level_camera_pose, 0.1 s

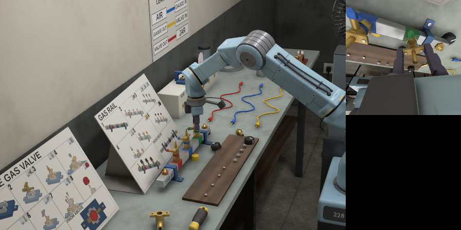R 48 825 1815, 0 100 1, -11 -1 99, 39. Base. Camera 925, -2 39 92, 100 5 0
R512706704500600501489499599039 B500500500

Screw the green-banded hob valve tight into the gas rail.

R511706704500600500502500600000
